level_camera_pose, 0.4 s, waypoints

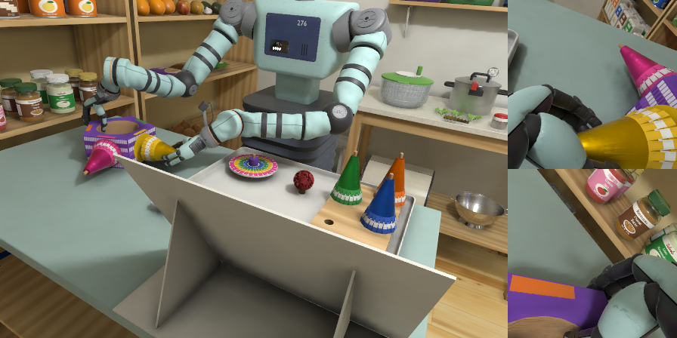R -459 392 996, -1 100 0, -92 0 39, 36, tips 13 14 104, 18 63 106, 3 62 105. L -215 421 898, -76 43 48, 35 -35 87, 36, tips 12 -13 104, 18 -63 105, 3 -61 105. Base. Camera 470, 3 45 89, 100 -6 0
R385598499499600500408500539036t500500500i500500500m500500500 L446605474424543548535465587036t500500500i500500500m500500500 B500500500

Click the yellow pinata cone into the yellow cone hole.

R385598499499600500408500539021t502507499i499496500m500498499 L444605475424543548535465587021t501493499i500504499m500502500
